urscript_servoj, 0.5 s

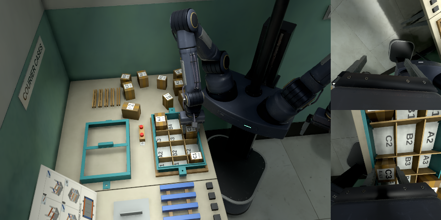R joints -3 32 6 128 -46 33 10, 347 -163 76, 0 0 -100, 64 -77 0, 53. L joints -17 -14 -21 113 -26 80 1, 289 333 311, 0 0 -100, 0 -100 0, 110. Torso joints 578. Base. Camera 1108 196 1135, -56 -37 -74, -55 84 0
servoj([-0.0573, 0.5500, 0.0975, 2.2263, -0.8039, 0.5714, 0.1763]) # right
rq_move(132) # right
servoj([-0.3017, -0.2500, -0.3725, 1.9720, -0.4476, 1.3991, 0.0158]) # left
rq_move(0) # left
set_torso([0.578])
set_base([0.000, 0.000, 0.0000])

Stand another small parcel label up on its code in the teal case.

servoj([-0.0645, 0.5583, 0.0895, 2.2272, -0.8166, 0.5626, 0.1889]) # right
rq_move(97) # right
set_base([0.000, 0.000, 0.0002])
